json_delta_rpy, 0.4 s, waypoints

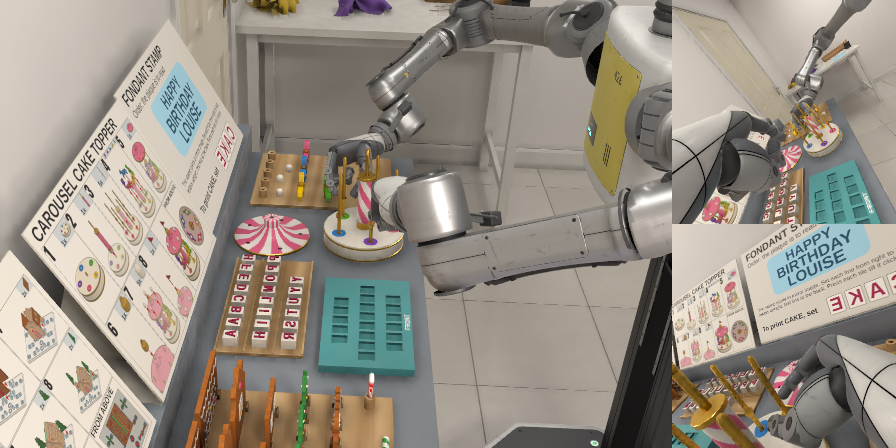R 567 -110 991, 5 87 -48, 100 -5 3, 11, tips 15 32 134, 16 70 135, 7 47 75, -11 44 68. L 489 300 1138, 9 -33 -94, -25 91 -34, 0, tips 27 -85 102, 31 -119 131, 5 -44 70, -10 -41 63. Base. Camera 560 1314 1768, 1 -86 -51, -100 -3 3

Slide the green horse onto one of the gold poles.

{"right": {"position": {"x": 0.6, "y": -0.1, "z": 24.7}, "grip": 0.11, "thumb": {"thumb_x": 0.4, "thumb_y": -0.5, "thumb_z": 0.1}, "index": {"index_x": 0.1, "index_y": -0.9, "index_z": 0.0}, "middle": {"middle_x": 0.0, "middle_y": 0.0, "middle_z": 2.0}, "ring": {"ring_x": 0.8, "ring_y": -0.6, "ring_z": 3.1}}, "left": {"thumb": {"thumb_x": 0.2, "thumb_y": 0.2, "thumb_z": 0.3}, "middle": {"middle_x": 0.1, "middle_y": 0.1, "middle_z": -0.5}, "ring": {"ring_x": 0.0, "ring_y": -0.1, "ring_z": 0.0}}}
